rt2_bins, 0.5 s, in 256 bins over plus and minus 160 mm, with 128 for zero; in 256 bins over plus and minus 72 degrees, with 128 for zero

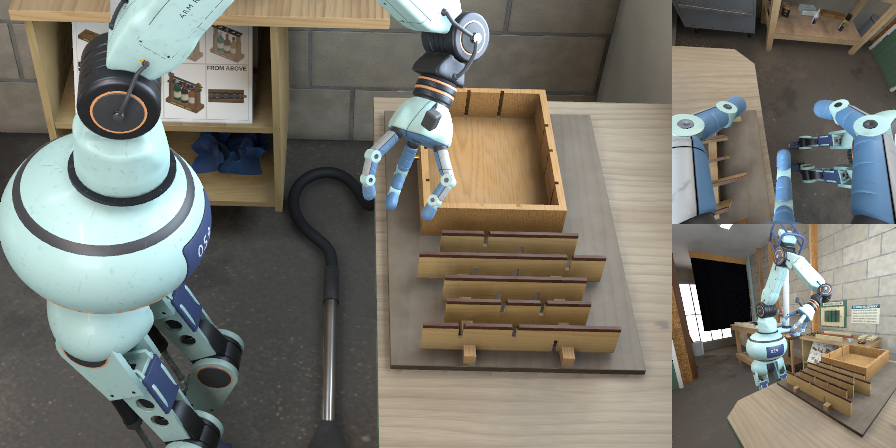R 399 -69 1054, -22 -73 -65, -91 40 -13, 79, tips 0 -53 147, 39 22 147, -39 22 147. Base. Camera 463 -1211 2189, -9 69 -72, 99 15 2

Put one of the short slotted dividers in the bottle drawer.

0 202 139 78 164 107 85 188 128 142 128 115 121 128 141 121 128 128 128 128
